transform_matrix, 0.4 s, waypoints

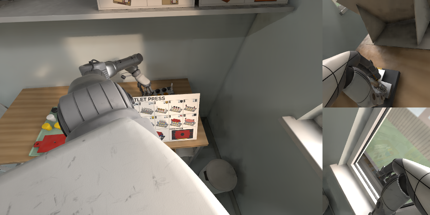R 544 -240 679, 0 0 -100, 100 0 0, 104, tips 9 -10 133, 25 112 135, 7 113 135, -11 113 131. L 357 705 67, 0 0 -100, -50 87 0, 34, tips 15 -26 134, 25 -75 135, 7 -77 135, -11 -44 67. Base. Head 58 53. Camera 95 65 788, 32 51 -80, 84 -54 0
right matrix: -0.001 1.000 -0.003 0.544 1.000 0.001 -0.001 -0.240 -0.001 -0.003 -1.000 0.679; gripper: 0.104; thumb: 0.009 -0.010 0.133; index: 0.025 0.112 0.135; middle: 0.007 0.113 0.135; ring: -0.011 0.113 0.131
left matrix: -0.866 -0.500 -0.002 0.357 -0.500 0.866 -0.001 0.705 0.002 0.000 -1.000 0.067; gripper: 0.034; thumb: 0.015 -0.026 0.134; index: 0.025 -0.075 0.135; middle: 0.007 -0.077 0.135; ring: -0.011 -0.044 0.067
base: 0.000 0.000 0.000
head: 1.006 0.921

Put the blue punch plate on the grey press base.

right matrix: -0.001 1.000 -0.003 0.544 1.000 0.001 0.000 -0.240 0.000 -0.003 -1.000 0.679
left matrix: -0.866 -0.501 -0.002 0.352 -0.501 0.866 -0.001 0.704 0.002 0.001 -1.000 0.126; gripper: 0.035; thumb: 0.015 -0.025 0.134; index: 0.025 -0.076 0.135; ring: -0.011 -0.043 0.070
